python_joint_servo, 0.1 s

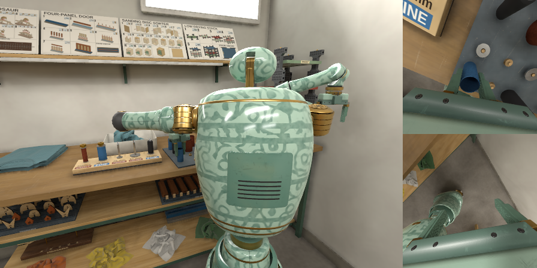R joints 111 -20 63 124 10 140 15, 319 -419 267, 0 0 -100, 0 -100 0, 110. L joints 82 76 -77 131 -131 107 61, 383 322 59, 0 0 -100, 65 -76 0, 35. Torso joints 249. Base. Camera -638 124 445, 96 7 -26, 7 -100 -1
right.servo_j([1.938, -0.351, 1.096, 2.169, 0.177, 2.450, 0.263])
right.gripper.move(0.110)
left.servo_j([1.431, 1.332, -1.341, 2.282, -2.295, 1.875, 1.057])
left.gripper.move(0.035)
torso.move(0.249)
base.move(0.000, 0.000, 0.000)

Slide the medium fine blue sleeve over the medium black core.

left.servo_j([1.468, 1.334, -1.321, 2.287, -2.277, 1.927, 1.032])
left.gripper.move(0.031)
